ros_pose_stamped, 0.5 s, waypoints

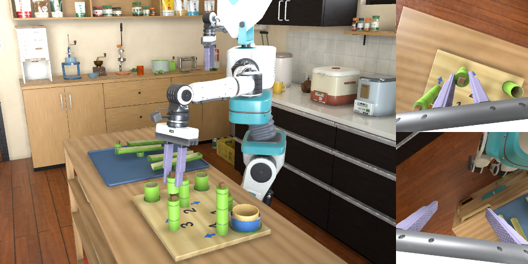R 299 -270 374, 0 0 -100, 0 100 0, 128. L 187 832 178, 7 16 -98, 91 -41 0, 35. Base. Camera -137 1858 656, 22 -93 -29, -97 -23 -1
right_pose: {position: {x: 0.2991, y: -0.2701, z: 0.3740}, orientation: {x: 0.000, y: 1.000, z: 0.000, w: 0.000}}
right_gripper: {position: 0.1280}
left_pose: {position: {x: 0.1870, y: 0.8322, z: 0.1784}, orientation: {x: -0.836, y: -0.542, z: -0.072, w: 0.050}}
left_gripper: {position: 0.0345}
base: {forward: 0.0000, left: 0.0000, turn_left: 0.000}

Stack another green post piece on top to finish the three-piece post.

right_pose: {position: {x: 0.2993, y: -0.2707, z: 0.3740}, orientation: {x: 0.000, y: 1.000, z: 0.000, w: 0.000}}
left_pose: {position: {x: 0.1892, y: 0.8316, z: 0.1782}, orientation: {x: -0.836, y: -0.542, z: -0.072, w: 0.049}}
left_gripper: {position: 0.0266}
